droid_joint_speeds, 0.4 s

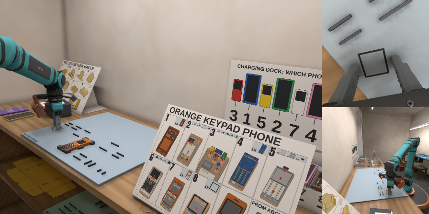R joints -34 1 113 0 66 -124, 537 327 30, 0 0 -100, -36 -93 0, 54. Base. Camera -113 -776 496, 77 57 -28, 61 -79 5

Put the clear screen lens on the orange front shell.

[0.00, 0.00, 0.01, 0.00, -0.02, 0.00, 0.51, 0.000, 0.000, 0.000]
